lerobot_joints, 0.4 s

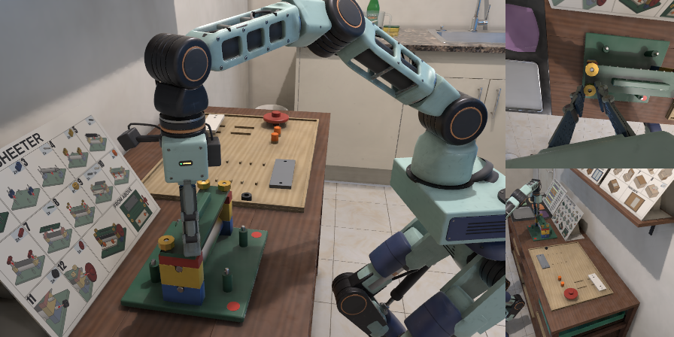R joints -5 52 48 57 -37 84 -140, 595 277 148, 1 0 -100, 7 -100 0, 25. Torso joints 240. Base. Camera 552 863 548, -9 -90 -44, -100 10 -1
{"j1.pos": -4.6, "j2.pos": 52.4, "j3.pos": 48.5, "j4.pos": 56.8, "j5.pos": -36.8, "j6.pos": 83.7, "j7.pos": -140.3, "grip.pos": 18, "t1.pos": 240.3, "forward.pos": 0.0, "left.pos": 0.0, "turn_left.pos": 0.0}

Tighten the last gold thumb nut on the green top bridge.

{"j1.pos": -6.2, "j2.pos": 51.4, "j3.pos": 44.7, "j4.pos": 56.6, "j5.pos": -33.9, "j6.pos": 82.8, "j7.pos": -122.5, "grip.pos": 8, "t1.pos": 240.1, "forward.pos": 0.0, "left.pos": 0.0, "turn_left.pos": 0.0}
